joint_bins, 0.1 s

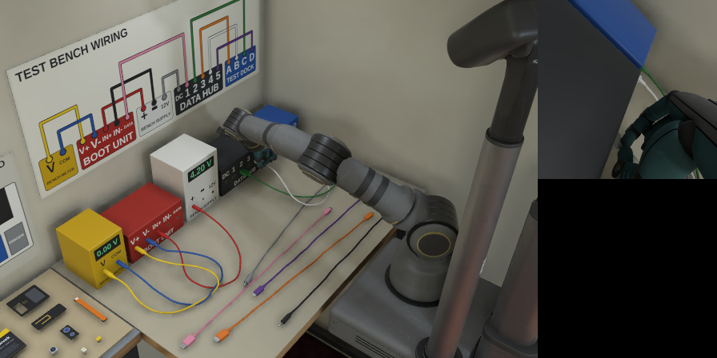R joints -29 57 -51 70 3 66 92, 568 -105 36, 2 -1 -100, -13 -99 0, 0, tips 12 34 91, 16 44 93, 6 38 53. Torso joints 501. Base. Camera -228 942 995, 48 -64 -61, -79 -61 2

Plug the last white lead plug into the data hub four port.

128 128 128 128 128 128 128 2 127 119 132 126 137 132 127 129 129 128 128 128 128
